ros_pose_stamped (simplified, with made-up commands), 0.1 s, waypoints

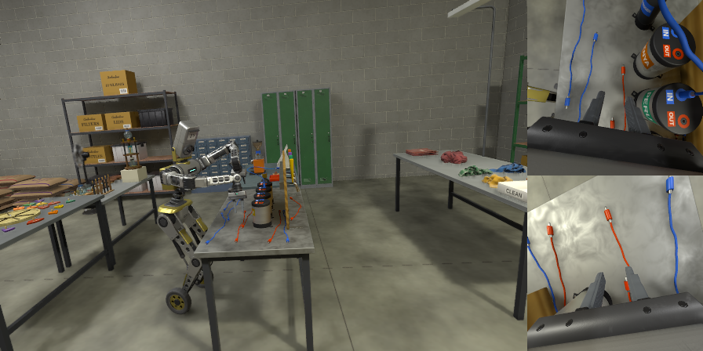R 570 -234 883, 13 -27 -95, -98 -17 -9, 36. L 417 194 963, -5 50 -87, 100 9 0, 36. Base. Camera 1360 -1930 1500, -33 92 -21, 94 32 -7
right_pose: {position: {x: 0.5702, y: -0.2338, z: 0.8831}, orientation: {x: 0.752, y: -0.641, z: 0.139, w: 0.059}}
right_gripper: {position: 0.0364}
left_pose: {position: {x: 0.4168, y: 0.1938, z: 0.9632}, orientation: {x: -0.652, y: -0.712, z: -0.174, w: 0.192}}
left_gripper: {position: 0.0364}
base: {forward: 0.0000, left: 0.0000, turn_left: 0.000}

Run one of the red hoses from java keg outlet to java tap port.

right_pose: {position: {x: 0.5826, y: -0.2944, z: 0.8765}, orientation: {x: 0.770, y: -0.593, z: 0.191, w: 0.134}}
left_pose: {position: {x: 0.4308, y: 0.1501, z: 0.9095}, orientation: {x: -0.590, y: -0.765, z: -0.158, w: 0.206}}
base: {forward: 0.0002, left: -0.0001, turn_left: 0.000}
